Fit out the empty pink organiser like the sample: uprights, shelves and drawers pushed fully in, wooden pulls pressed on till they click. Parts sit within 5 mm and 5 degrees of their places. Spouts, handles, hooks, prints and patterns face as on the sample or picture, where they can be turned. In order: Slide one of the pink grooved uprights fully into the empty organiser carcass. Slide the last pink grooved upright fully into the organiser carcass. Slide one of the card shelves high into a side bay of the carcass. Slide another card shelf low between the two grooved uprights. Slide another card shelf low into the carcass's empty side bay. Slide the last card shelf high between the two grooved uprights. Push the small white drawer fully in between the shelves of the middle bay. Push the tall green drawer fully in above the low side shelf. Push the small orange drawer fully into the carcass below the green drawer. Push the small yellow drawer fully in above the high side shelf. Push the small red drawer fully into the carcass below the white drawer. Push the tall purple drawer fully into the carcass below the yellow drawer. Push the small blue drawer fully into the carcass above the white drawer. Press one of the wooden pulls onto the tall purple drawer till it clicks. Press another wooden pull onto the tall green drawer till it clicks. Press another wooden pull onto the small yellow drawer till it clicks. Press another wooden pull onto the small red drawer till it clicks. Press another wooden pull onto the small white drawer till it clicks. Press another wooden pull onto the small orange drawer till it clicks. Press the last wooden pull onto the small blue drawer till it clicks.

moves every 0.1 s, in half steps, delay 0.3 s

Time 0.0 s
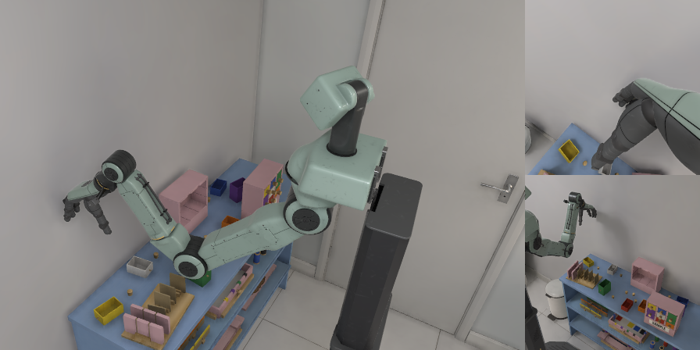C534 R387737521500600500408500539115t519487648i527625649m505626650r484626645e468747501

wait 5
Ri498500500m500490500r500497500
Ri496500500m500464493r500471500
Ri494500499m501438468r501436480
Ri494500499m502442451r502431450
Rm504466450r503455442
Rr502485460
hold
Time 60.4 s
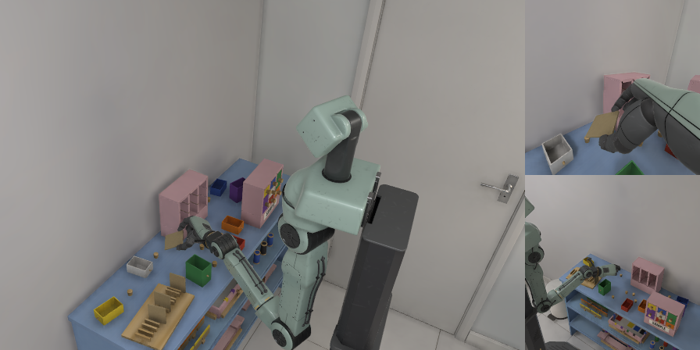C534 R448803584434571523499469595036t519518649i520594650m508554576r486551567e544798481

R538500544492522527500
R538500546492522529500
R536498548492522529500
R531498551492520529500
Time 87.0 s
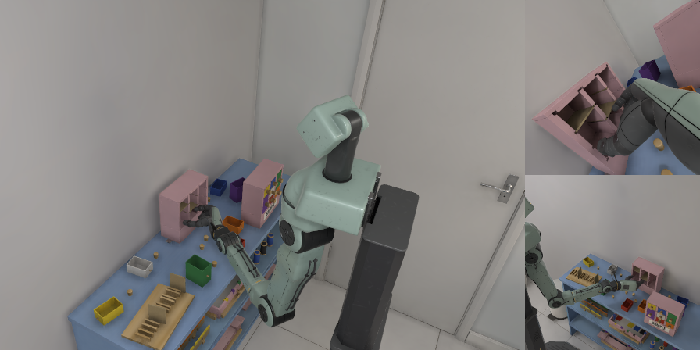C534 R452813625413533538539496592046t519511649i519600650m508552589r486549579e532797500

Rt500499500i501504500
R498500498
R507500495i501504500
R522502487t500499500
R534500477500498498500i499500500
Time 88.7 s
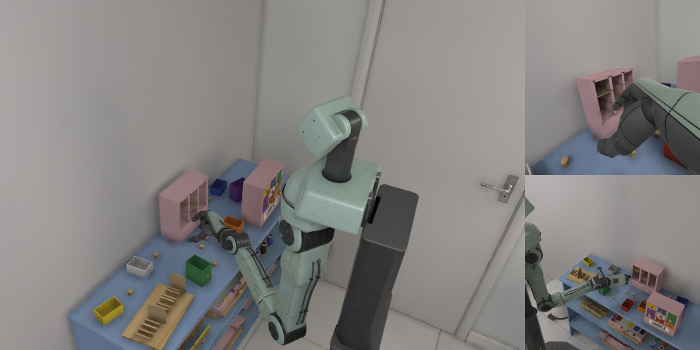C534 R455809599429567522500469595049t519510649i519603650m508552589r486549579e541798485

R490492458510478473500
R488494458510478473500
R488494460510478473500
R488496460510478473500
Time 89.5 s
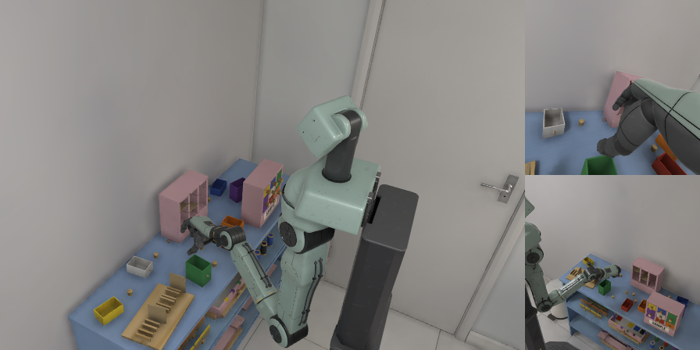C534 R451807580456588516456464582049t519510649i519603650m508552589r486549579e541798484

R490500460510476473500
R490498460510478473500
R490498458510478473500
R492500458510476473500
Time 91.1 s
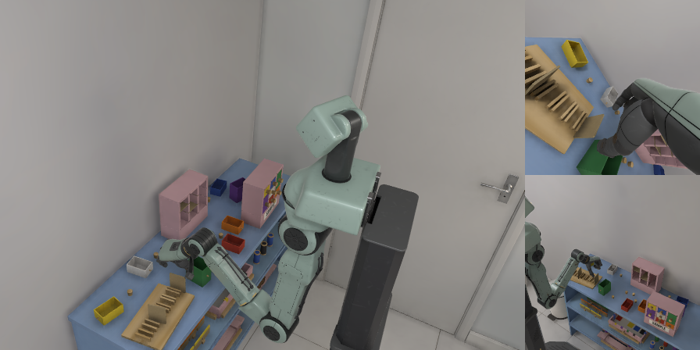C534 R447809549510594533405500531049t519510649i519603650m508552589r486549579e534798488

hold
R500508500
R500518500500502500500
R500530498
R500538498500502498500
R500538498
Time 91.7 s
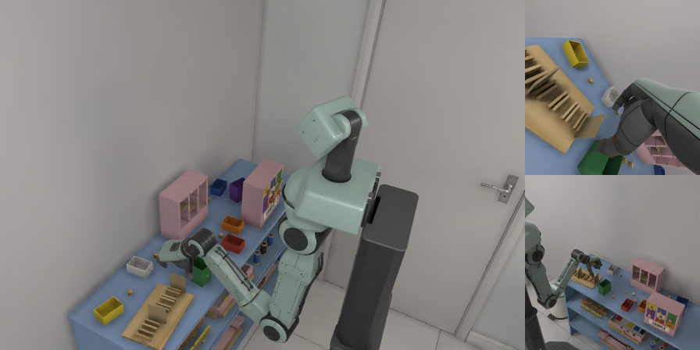C534 R447811549510594532405500531049t519510649i519603650m508552589r486549579e535798487

R500530500
R500520500
R500512500
hold
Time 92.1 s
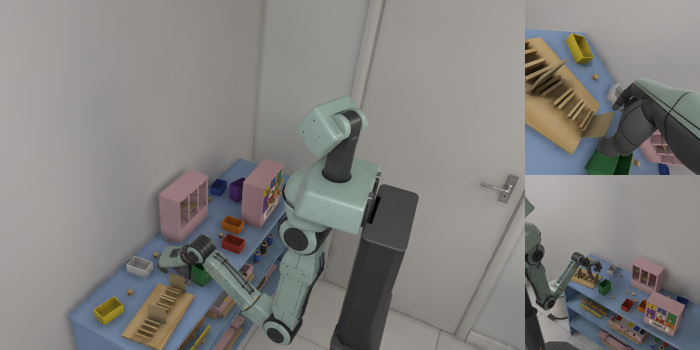C534 R447818549512594532405501532049t519510649i519603650m508552589r486549579e538798486

hold
hold
Rt500503500i500497500
Rt500507500i500493500
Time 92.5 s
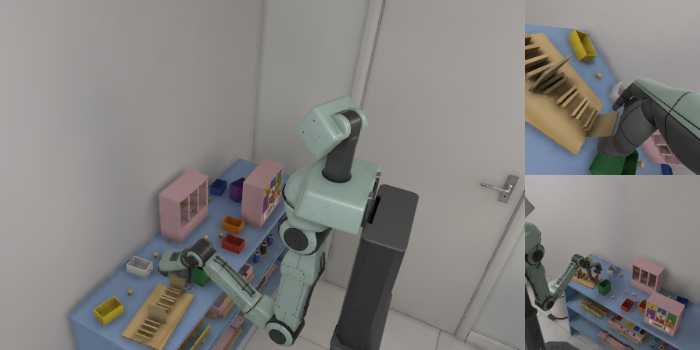C534 R447821549511594532405500532049t519510649i519602650m508552589r486549579e539798485

Rt500510500i500490500
Rt501500500i500499500
Rt501504500i501496500m500500499r500500499
Rt500509499i501491499m500500496r500500497
Rt501516498i502485498r500500496
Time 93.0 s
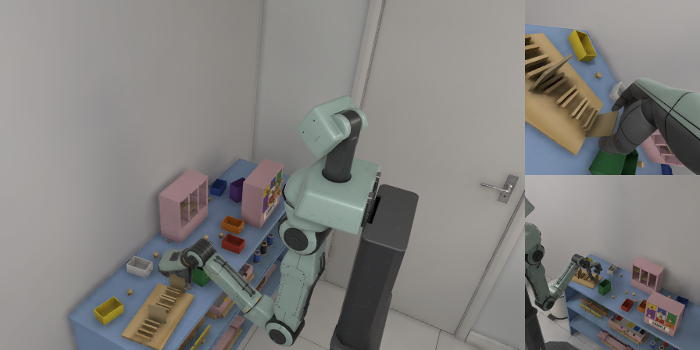C534 R447821549511594532405500532039t519516649i519595650m508552589r486549579e539798485

Rm500500496
Rt501515498i502485498m500500496r500500497
Ri501485498m500500496r500500497
Rm500500496r500500497
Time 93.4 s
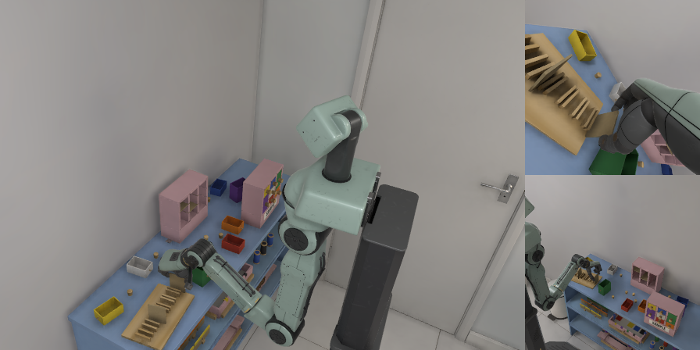C534 R447821549511594532405500532036t520518649i520594650m508553585r486549576e539798485

Rt501515498m500500496r500501497
hold
R500496500m500500497r500501497
R500490500
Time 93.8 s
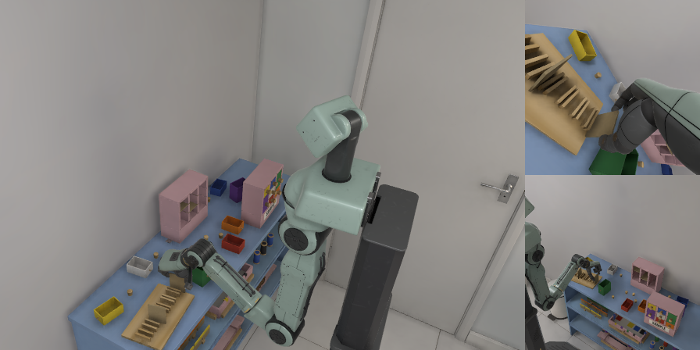C534 R447821549511594532405500532036t520518649i519594650m508553580r486549572e539798485

R500478500m500501498r500501497
R500466500
R501458508495504505500
R502456525490510513500
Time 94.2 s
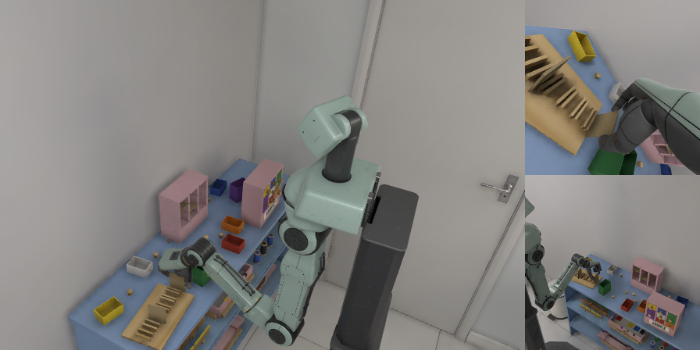C534 R447818549511594532405500532036t520518649i519594650m508553577r486550569e538798486

R505462537485514518500
R506472543482516524500
R505478547484518526500
R508484546484520524500
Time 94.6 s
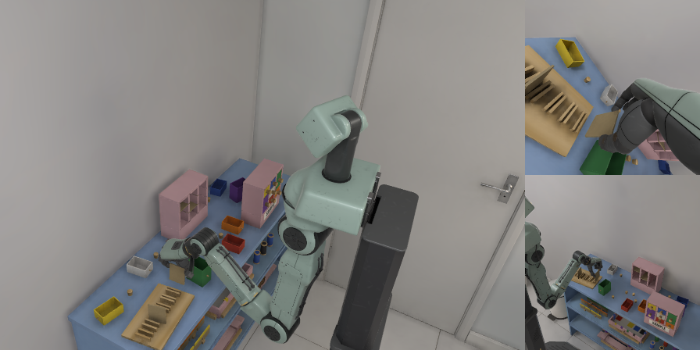C534 R447809553505597525408495538036t520518649i519594650m508554576r486551568e534798489

R510486544482520524500
R510488546484520526500
R512490546486520526500
R513492546484520524500
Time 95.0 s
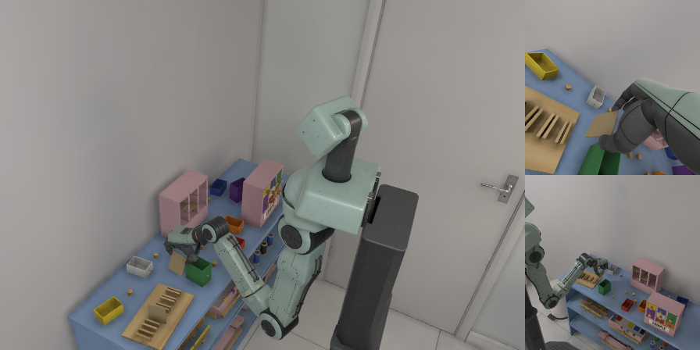C534 R448805562489599513417484553036t520518649i519594650m508554576r486551568e534798491

R515492547484520524500
R515494547486522526500
R519498547488522527500
R521500548488522525500
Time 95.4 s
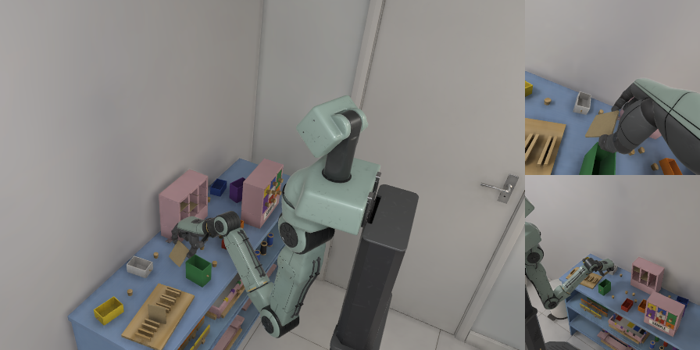C534 R450803572471596504430476567036t520518649i519594650m508554576r486551568e535798492

R523500550486522524500
R523502552486522524500
R523502554488524525500
R524504554488524525500
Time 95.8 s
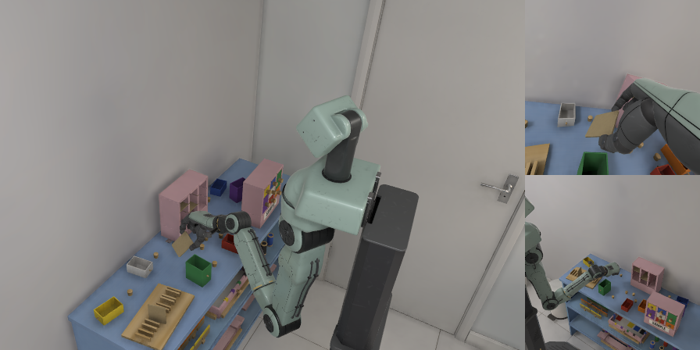C534 R454802583453588500447472580036t520518649i519594650m508554576r486551568e537798492

R527504552488524525500
R526506554489524523500
R526508554489524523500
R528508555489526523500
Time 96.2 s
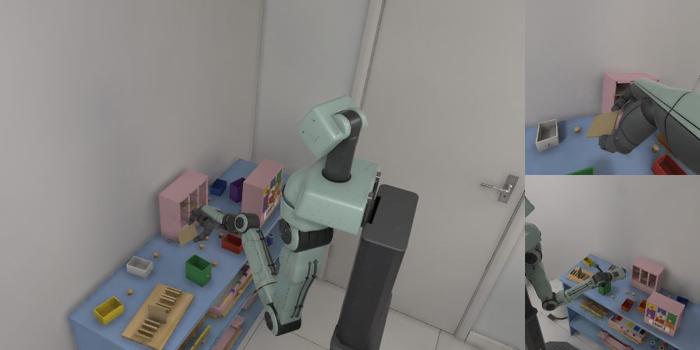C534 R459803595437578502468472591036t520518649i519594650m508554576r486551568e538798493

R529508553489526523500
R529508551491526523500
R531510551491526523500
R533512551489526521500
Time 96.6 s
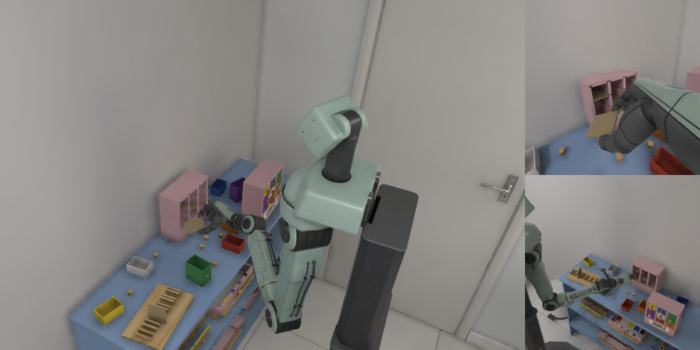C534 R464804607425566508490477597036t520518649i519594650m508554576r486551568e538798495

R533514553489528521500
R533516553491528521500
R531516553491528521500
R528518557491528521500
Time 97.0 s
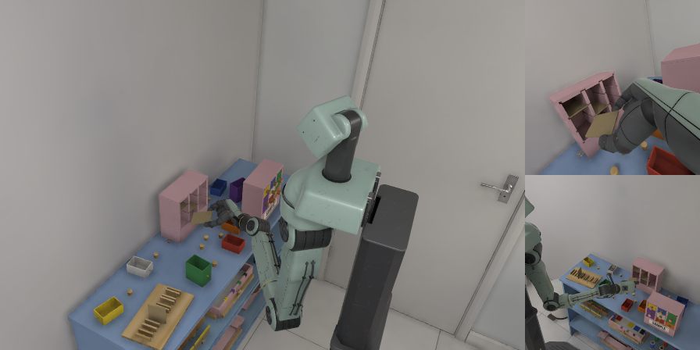C534 R472806621417551521516487598036t520518649i519594650m508554576r486551568e538797497

R524520558491528519500
R520522559493528519500
R510518554496522516500
R499514538497516510500
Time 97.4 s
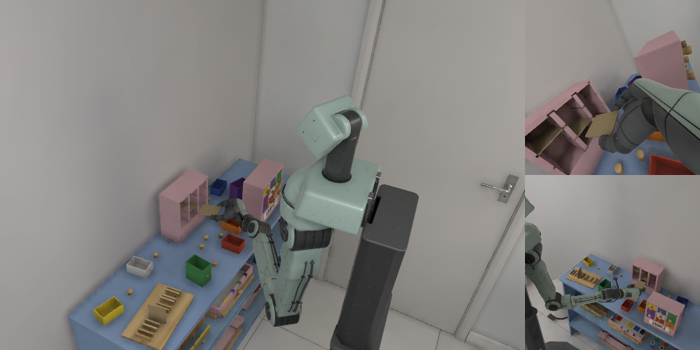C534 R478810633415541533535497594036t520518649i519594650m508554576r486551568e537797501

R495508521497510506500
R497504508
hold
hold
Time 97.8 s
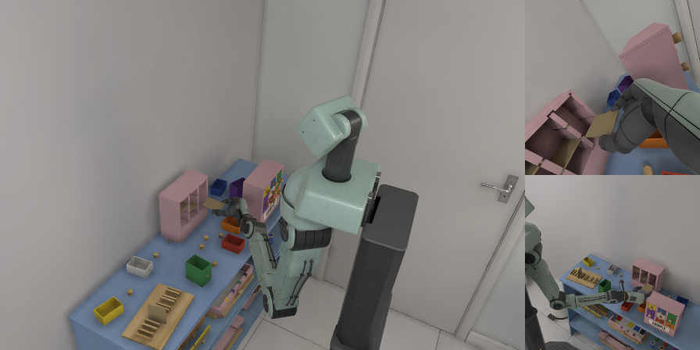C534 R479812642416534542546503589036t520518649i519594650m508554576r486551568e536796507

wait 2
R498500500
R494500501
R489500505502500500500
R489502505502500502500
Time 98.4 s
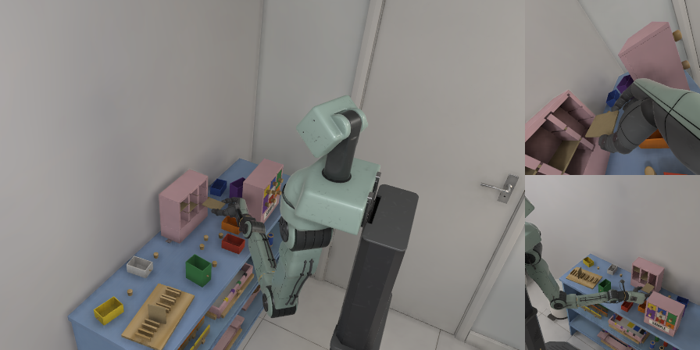C534 R478812642416534543546503589036t520518649i519594650m508554576r486551568e535795507

R490502503
R492500503
R491500505
R491500505
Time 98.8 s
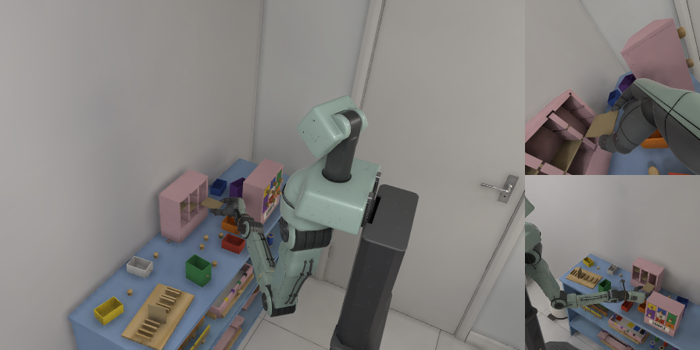C534 R476813643416533543546503589036t520518649i519594650m508554576r486551568e535795508

R491498505
R491498505
R491500505
R492500503
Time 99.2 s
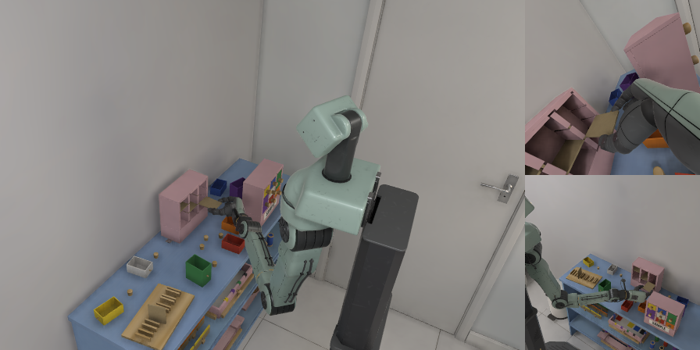C534 R474813644416533543546503589036t520518649i519594650m508554576r486551568e534795509

hold
hold
R493500503
R487500506t501520497i503479497r500501500
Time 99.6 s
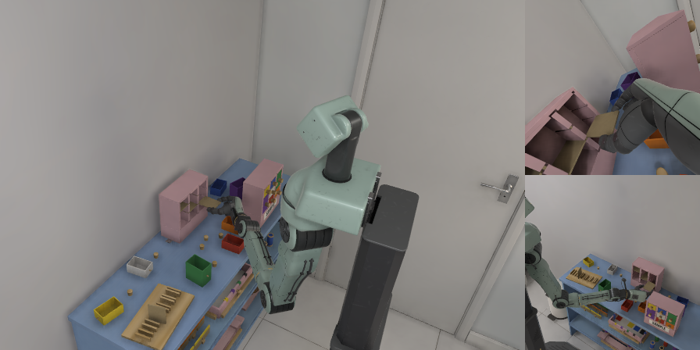C534 R473812645416533543546503589036t519518649i519594650m508554576r486551568e533795510

R480500509t501522497i503478497
R474500512
R472500514
R472500512
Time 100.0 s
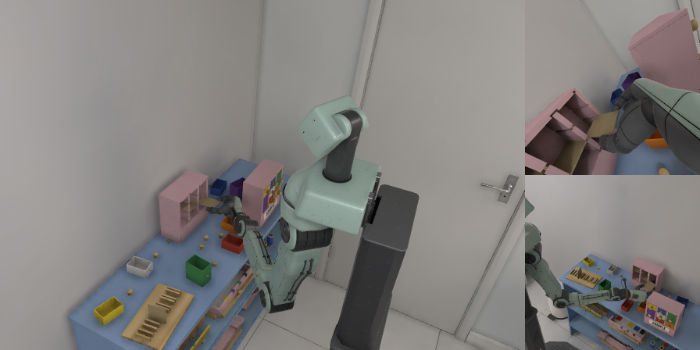C534 R472812645416533543546503589036t519519649i519594650m508554576r486551568e533794512

R477500509
R483500508
hold
hold
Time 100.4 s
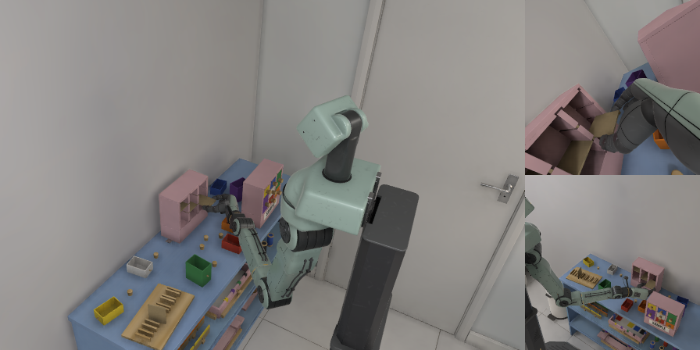C534 R467812648416533543547503588035t518519649i519594650m508554576r486552568e530793515

hold
Rt501511499i501488499
Rt500499500i500499500
Ri500501500
hold
Rt500499500i500501500
hold
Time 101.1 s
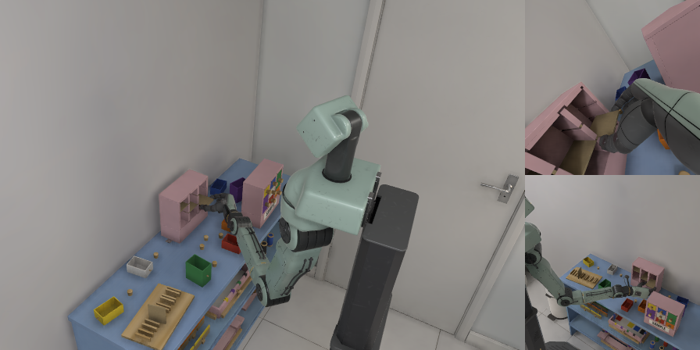C534 R466812649416533543546503589038t518517649i519596650m508554576r486552568e530793516

Rt500495500i500504500m500500501r500500501
Rt501494500i501506500m500499506r500498505
Rm500498509r500497508
Ri500502500m500499509r500497508
Ri500499500m500500507r500499506
Rr500500504
